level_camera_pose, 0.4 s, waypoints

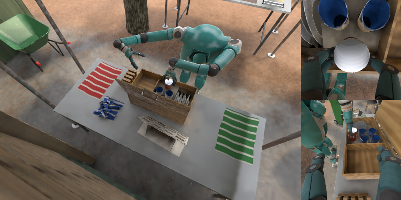R -122 1015 957, 77 53 -36, -42 -1 -91, 126, tips 0 -75 146, 12 74 147, -12 74 147. L 129 1156 830, -8 99 -13, -90 -2 43, 61, tips 0 41 145, 12 -38 146, -12 -36 146. Base. Camera 1382, -3 87 49, 100 3 0
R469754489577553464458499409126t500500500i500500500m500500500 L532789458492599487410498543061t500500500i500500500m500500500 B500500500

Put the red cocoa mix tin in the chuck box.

R470754489i500501500 L533793457492599487410498543046t500475494i500521496m500520496
